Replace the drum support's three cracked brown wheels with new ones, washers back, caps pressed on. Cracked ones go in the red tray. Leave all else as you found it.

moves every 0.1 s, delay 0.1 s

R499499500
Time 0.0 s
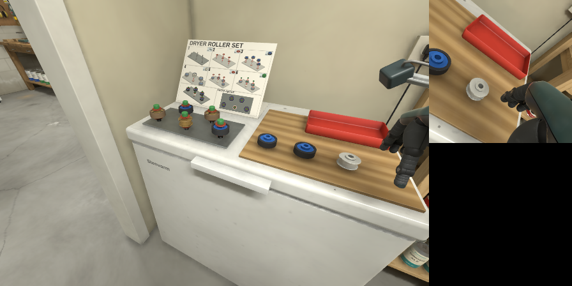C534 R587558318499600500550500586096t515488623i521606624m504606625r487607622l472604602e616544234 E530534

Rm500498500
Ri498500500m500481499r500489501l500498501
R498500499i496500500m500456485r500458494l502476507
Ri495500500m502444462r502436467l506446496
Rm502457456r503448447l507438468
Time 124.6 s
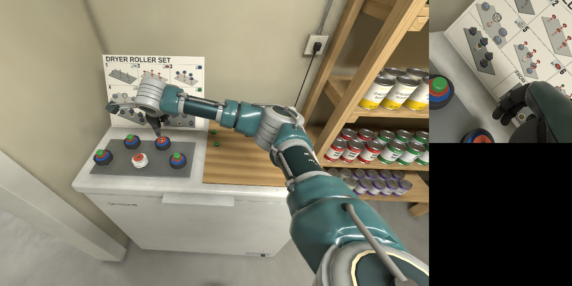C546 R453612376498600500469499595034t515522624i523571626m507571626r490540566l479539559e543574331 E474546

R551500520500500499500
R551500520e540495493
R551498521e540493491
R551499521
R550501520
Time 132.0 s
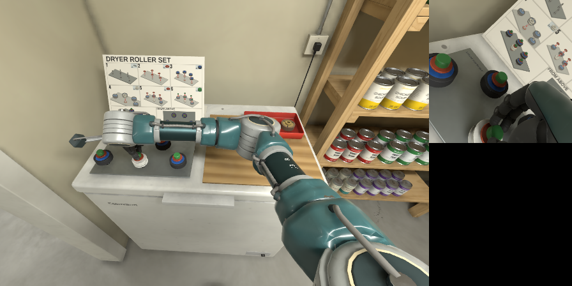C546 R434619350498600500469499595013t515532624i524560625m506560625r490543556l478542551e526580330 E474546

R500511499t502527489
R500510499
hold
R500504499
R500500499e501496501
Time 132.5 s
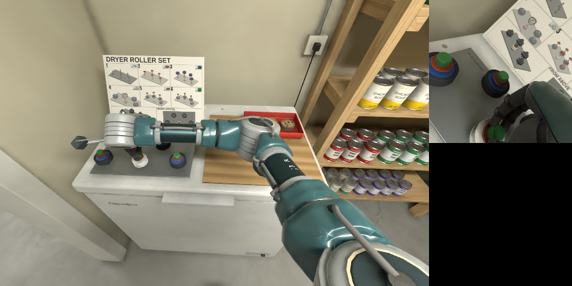C546 R434620351497600501469499595012t514532624i523559625m506559625r490543556l478542551e526580330 E474546

R500497499
R500494498
R500494498
R500494499
hold
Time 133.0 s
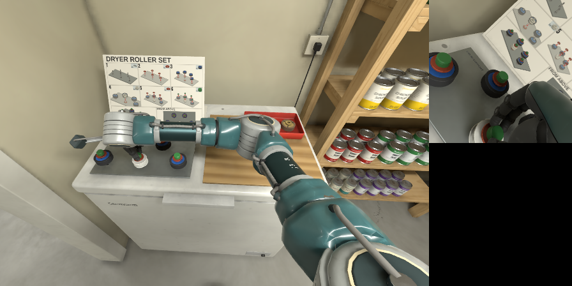C546 R434619350498600500469499595013t514532624i523559625m506560626r490543556l478542551e527579330 E474546

hold
R500497499t502521492i498490496m500490495
R500498499t501507498i499496499m500497499
Rt500499500i500501500m500501500
Rt500499500i500501500
Rt500499500i500502500m500502500
R500500498t500499500i500502500m500502500
Rt500495500i500506500m500507500r500499501l500499501
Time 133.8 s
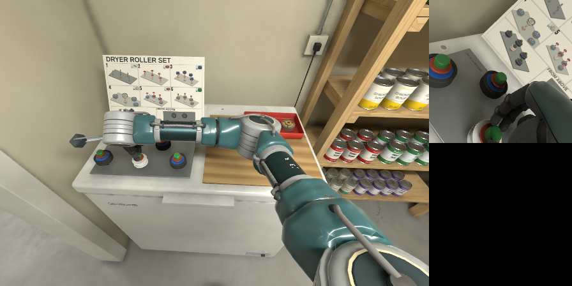C546 R434619350498600500469499595018t515529625i524562625m506562626r490543556l478542551e527579330 E474546

Rt500492499i500509500m500509499r500498504
R500501498t500494500i500507500l501498505
R500502498t500497500i500504500r500499507l500499504
Rl501499506
Rr500500504
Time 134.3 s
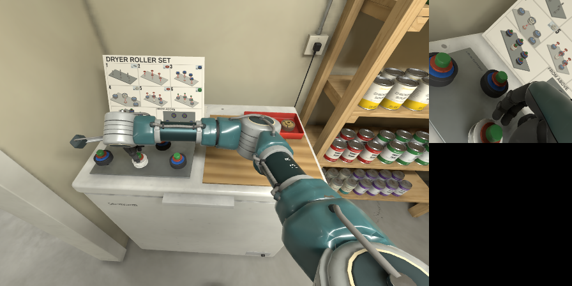C546 R434620350498600500469499595034t514522624i524570625m506571625r490541563l478540556e527579330 E474546

Rr500500502l501499503
Rr500500502
R503493500l500500501
R509482502l500500501
R523478507
R539485514
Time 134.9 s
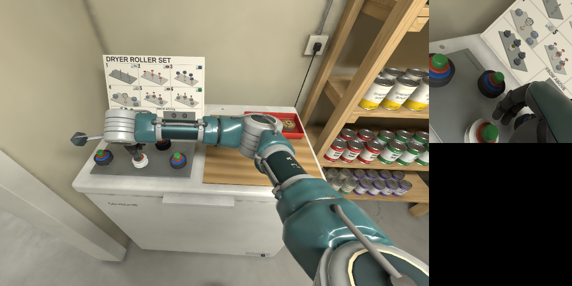C546 R437615351498600500469499595034t515522624i524570625m506571625r490541566l479539559e531577331 E474546

R550493519500500499500e549494501
R552498520e551493498
R551499520
R551499520
R552499519500500499500
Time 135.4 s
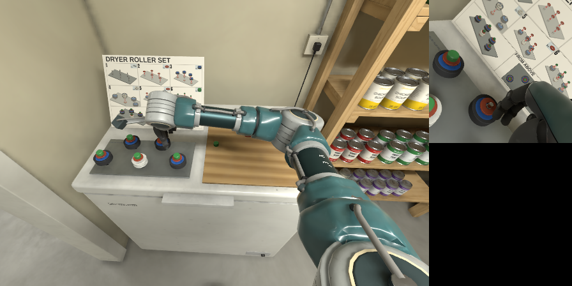C546 R463612362498600500469499595034t515522624i524570625m506571625r490541566l479539560e557574329 E474546

R552500519
R552500520e544491484
R552501520e542490482
R549509518e537493481
R543522516500500499500
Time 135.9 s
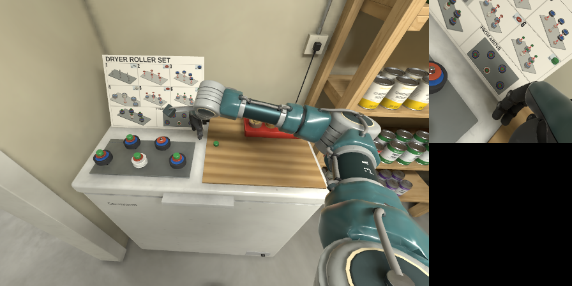C546 R490613373499600500469500595034t515522624i524570625m506571625r490541566l479539560e579571320 E474546

R531533512
R516537506
R505530501
R501514499
hold
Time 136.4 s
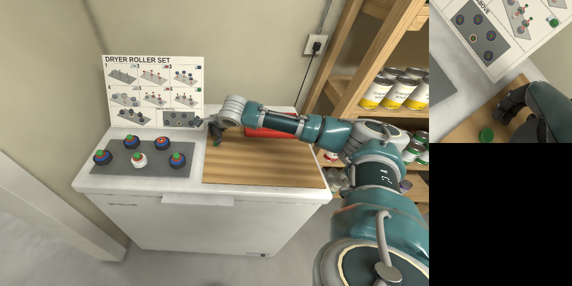C546 R502628377500600500469500595034t515522624i524570625m506571625r490541566l479539560e584574316 E474546

R499499498
hold
R499503499t500505500i500496500m500495500
R499508500
R499511500t500505500i500496500m500495500
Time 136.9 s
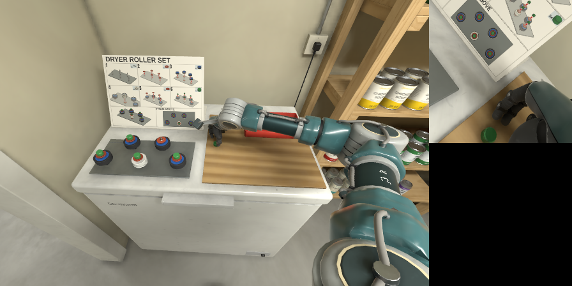C546 R502629377500600500469500595030t515524624i524569625m506569625r490541566l479539560e584574316 E474546

R499510499t500505500i500495500m500495500
R500507499t500504500m500495500
Rt500504500i500495500m500495500
Rt500504500i500495500m500495500
Rt500499500i500495500m500500499
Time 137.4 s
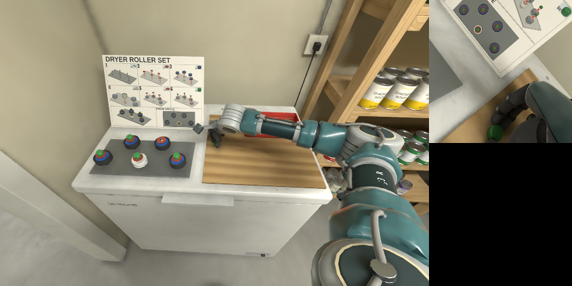C546 R501633378500600500469500595018t515530625i524562625m506562626r490541566l479539560e583576316 E474546

Rt501505499i500498500m500497499
Rt502515495i499495498m500494497r500500498l500500498
Rt502520494i499494497m499492497r500500497l501500497
Rt501515495i499495497m499493497
Rt501516495i498493498m499492497r500500497l501501497
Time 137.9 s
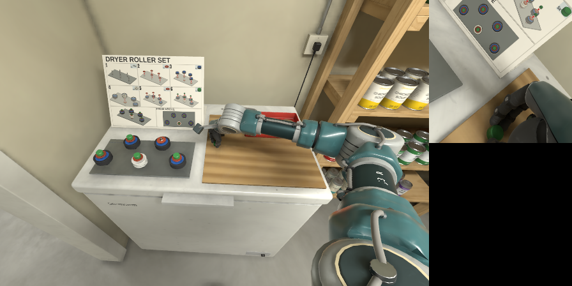C546 R501633378500600500469500595014t515532624i524561625m506562625r490541564l479539557e583576316 E474546

Rt501515495r500500497
Ri498493498l500500498
R499498499r500500497l500500498
hold
Rm501491496r499500497l500501498
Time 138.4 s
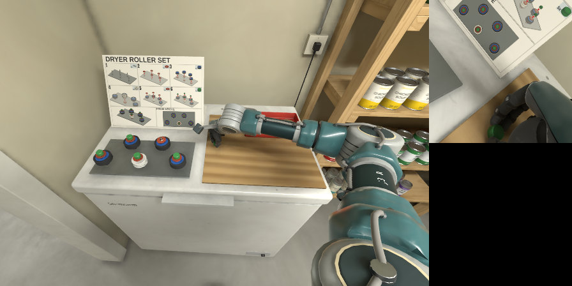C546 R501633378500600500469500595014t515532624i523561625m505562625r491541560l479540554e583576316 E474546

R500499499
hold
R500496499t500515495r500501498l500501499
R499483499
R498468498
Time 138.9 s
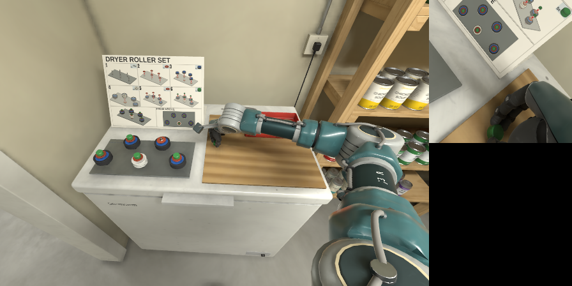C546 R501632378500600500469500595014t515532624i523560625m507562625r490541557l478541552e584575316 E474546

R493455498
R487449496r500502499l500501499e494484508
R476452495
R465461494500500500500
R454476494
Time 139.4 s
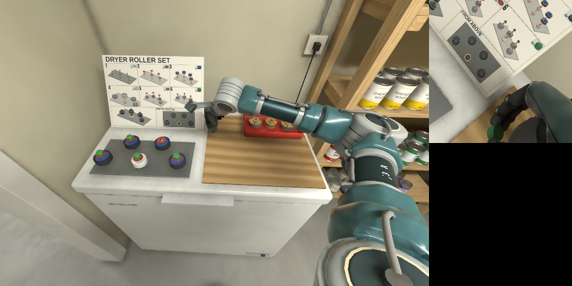C546 R494609377500600500469500595014t515532624i523560625m507562625r490543556l478542551e577569322 E474546

R447489493500500501500
R444497492
R444500492e451502516
R444501492e451501513
R446502492e452503509
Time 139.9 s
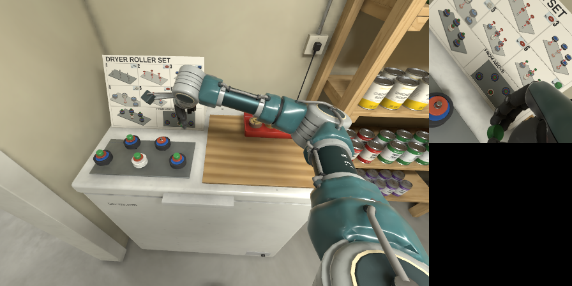C546 R466605373499600500469500595014t515532624i523560625m507562625r490543556l478542551e552570331 E474546

R456510493e462507504
R469514495501500501500e474508501
R485512497t501516495m499491496e488506500
Rt501515496
hold
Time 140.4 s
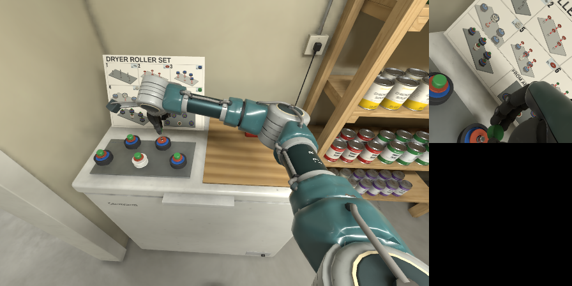C546 R450610371498600500469499595014t515532624i523560625m506562625r490543556l478542551e541572332 E474546

hold
R500507498
R500515497
R501517498
R500513499
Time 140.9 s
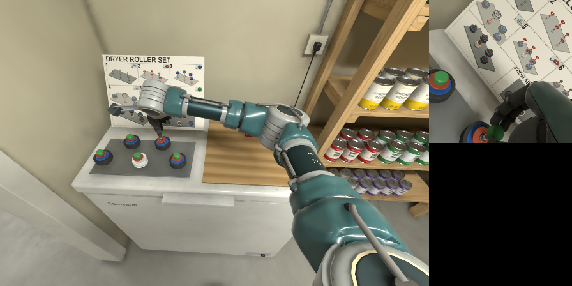C546 R450614371498600500469499595014t515532624i523560625m506561625r490543556l478542551e541575331 E474546

R500511498
R499508498
R499504499
hold
hold
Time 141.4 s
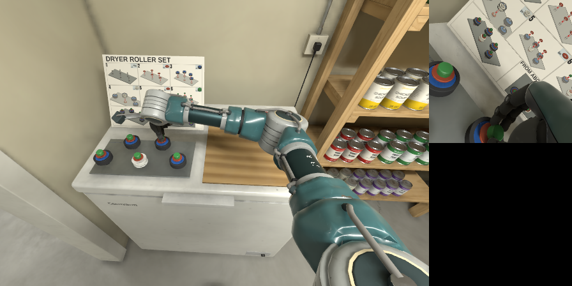C546 R450618371498600501469499595014t515532624i523560625m506561625r490543556l478542551e541577331 E474546

hold
R500503498t501518494i499493498
R500507498i499492497m500491496
R500509499
R500509499t501519493m500490496
R500509499t502522492i499491497m499489496
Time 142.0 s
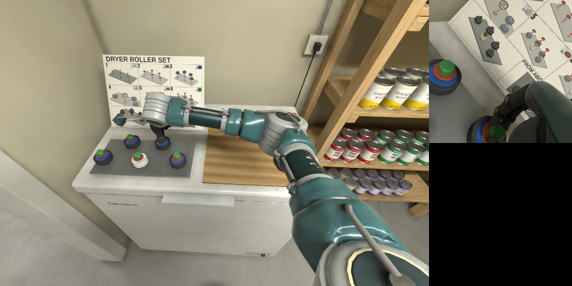C546 R450620371498600501469498595013t514532624i523559624m506561624r490543556l478542551e541578331 E474546

R500507499t502524490i498490496m499488495
R500504499t503526489
R500500499
R501496499
R501493499
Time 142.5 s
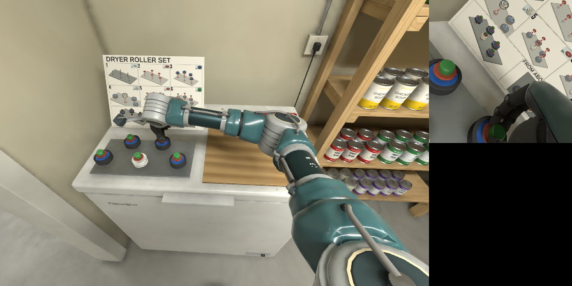C546 R450620371498600501469499595012t515533624i524559624m505560624r490543556l478542551e541578331 E474546

hold
R500493499
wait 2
R500494499t501513496i499494498m500493497
R500495499t500499500i500499500m500499500
Ri500501500m500501500
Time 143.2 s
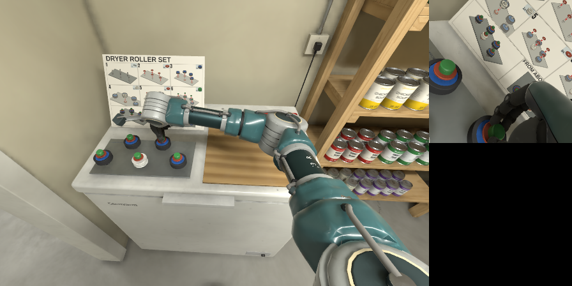C546 R450620370498600500469499595013t515533624i524561625m505561625r490543556l478542551e542577330 E474546

R500497499t500499500i500501500m500501500
Rt500499499i500502499m500502499
Rt500498499i500502499m500503499
Rt500492500i500509500m500508500r500498504l500498503
Ri500508501r500499504l500499503
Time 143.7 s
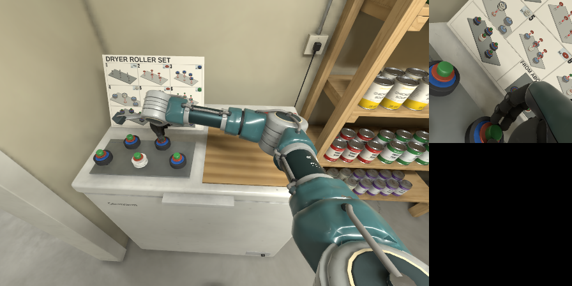C546 R450619371498600501469499595020t515529623i524564624m506564624r490543556l478542551e541577331 E474546

Ri500505501m501505501r500498507l500499503
R499501498l501498505
Rr500500504l501498505
Rr500500502
Rr500500502
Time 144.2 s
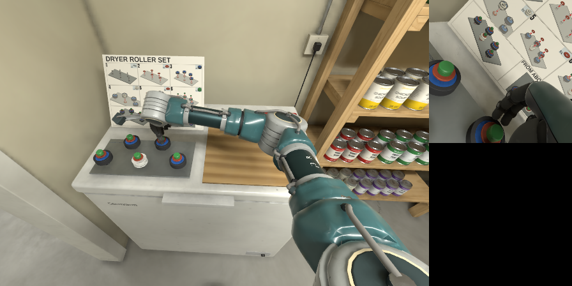C546 R450619371498600500469499595033t515522624i524570625m506571625r490541564l479539558e541577331 E474546

Rl500500501
R500491498t500495500i500506500m500506500l500500501
R500476498t500489500i500512500m500512500r500499501e500487503
R500461495t500487500i500514500m500514500e500481504
R500451489e497476505
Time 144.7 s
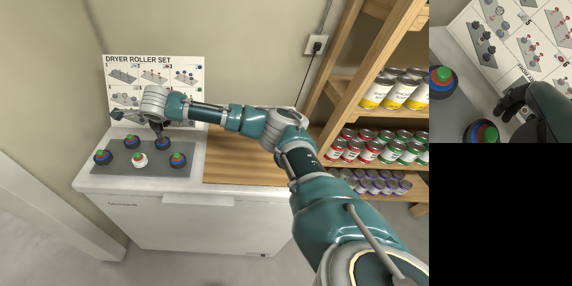C546 R450611370498600501469499595053t515513624i524581625m507581626r490540566l478539559e541573332 E474546

R499450479
R499454469
R498465464
R498477466
R498489475
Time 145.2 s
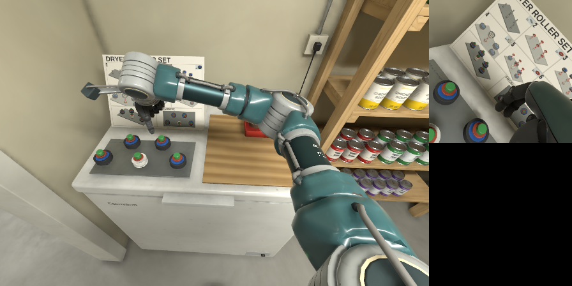C546 R450590356498600501469498595062t515509624i524585625m507586626r490540566l478539559e539565333 E474546

R499495488
R500499496
hold
hold
hold
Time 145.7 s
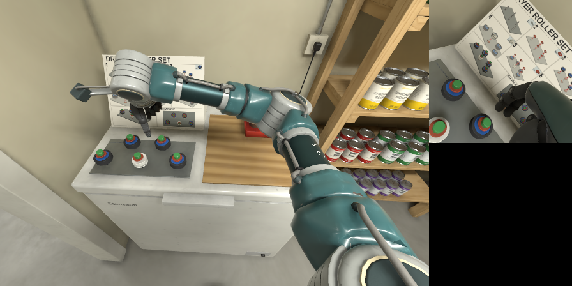C546 R450589353498600500469499595062t515509624i524585625m507586626r490540566l478539559e539564333 E474546

hold
R500499499
hold
hold
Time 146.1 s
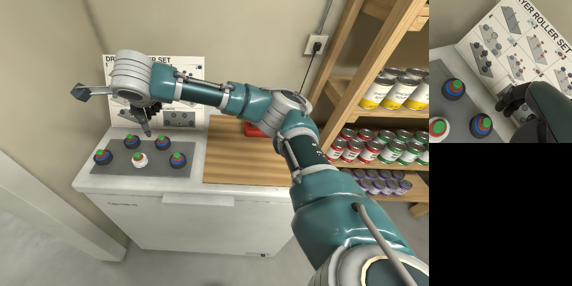C546 R450589354498600500469499595062t515509624i524585625m507586626r490540566l478539559e539564333 E474546

hold
hold
hold
R499499498
done
